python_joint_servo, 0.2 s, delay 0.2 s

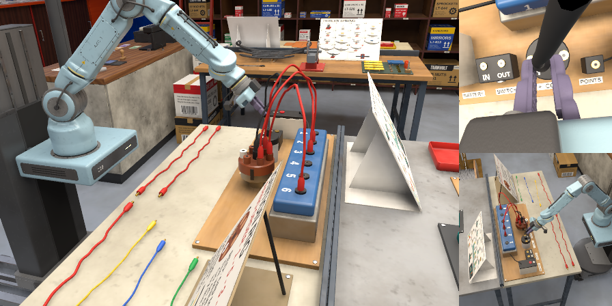R joints -15 36 -3 97 -56 9 61, 711 119 183, 68 1 -73, 2 -100 0, 14. Torso joints 438. Base. Camera 943 -998 575, -27 86 -43, 96 29 -3
arm.servo_j([-0.256, 0.625, -0.049, 1.694, -0.982, 0.166, 1.059])
arm.gripper.move(0.014)
torso.move(0.438)
base.move(0.000, 0.000, 0.000)

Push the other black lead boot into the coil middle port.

arm.servo_j([-0.309, 0.666, -0.130, 1.680, -0.983, 0.116, 1.117])
arm.gripper.move(0.000)
